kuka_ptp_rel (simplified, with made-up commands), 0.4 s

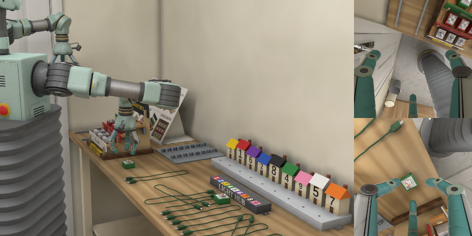R joints 64 69 -79 127 -135 101 136, 355 -325 74, -3 3 -100, 35 94 2, 62, tips 0 -39 147, 34 20 146, -34 19 147. L joints 111 7 -102 50 -108 119 -88, 614 70 339, 0 0 -100, 0 -100 0, 142, tips 0 82 147, 71 -41 147, -71 -41 147. Torso joints 442. Base. Camera -1372 -969 666, 94 23 -24, 24 -97 1

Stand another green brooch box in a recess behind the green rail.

R: PTP_REL {A1 -1.96, A2 -0.85, A3 -0.45, A4 -0.98, A5 -1.73, A6 -1.61, A7 1.65}
R: GRIP(62.9)
L: PTP_REL {A1 -0.06, A2 -0.03, A3 -0.05, A4 -0.21, A5 0.01, A6 0.01, A7 -0.19}
